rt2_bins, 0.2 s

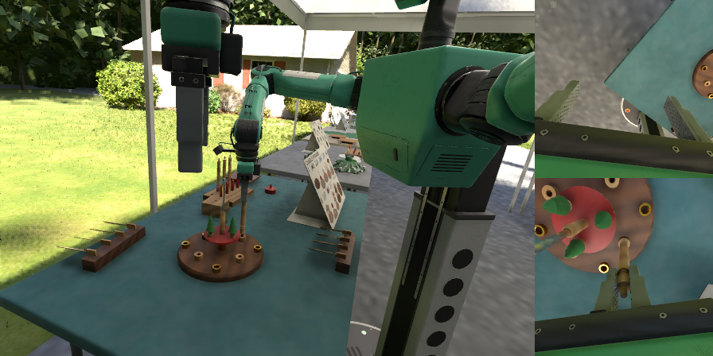R 479 -162 181, 0 0 -100, -13 -99 0, 15. L 588 370 450, 0 0 -100, 0 -100 0, 110. Base. Camera 564 685 515, -17 -94 -30, -98 15 8

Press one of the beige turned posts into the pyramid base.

0 128 128 123 128 128 128 255 128 128 128 128 128 128 0 128 128 128
